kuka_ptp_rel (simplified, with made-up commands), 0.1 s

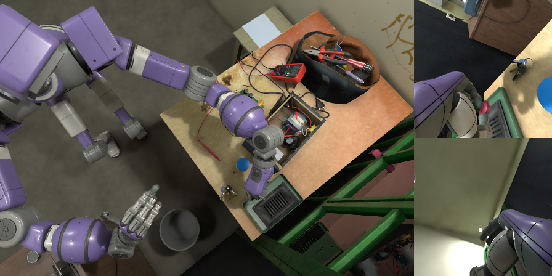R joints 119 18 -85 70 -128 -66 -112, 560 102 378, -30 91 28, 26 -21 94, 52, tips 14 14 124, 21 80 126, 4 80 125, -12 81 122. L joints 98 42 -26 56 78 -71 -89, 722 367 83, 52 16 -84, -30 95 -1, 5, tips 18 -33 106, 18 -60 108, 6 -45 63, -10 -43 56. Torso joints 224. Camera 648 189 1001, -19 14 -97, 57 82 1

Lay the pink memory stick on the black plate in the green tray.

R: PTP_REL {A1 -0.01, A2 -0.02, A3 -0.01, A4 -0.08, A5 -0.01, A6 -0.04, A7 0.04}
R: GRIP(51.5)
L: PTP_REL {A1 1.83, A2 -2.34, A3 -0.72, A4 -5.17, A5 -2.60, A6 3.58, A7 0.36}
L: GRIP(0.0)
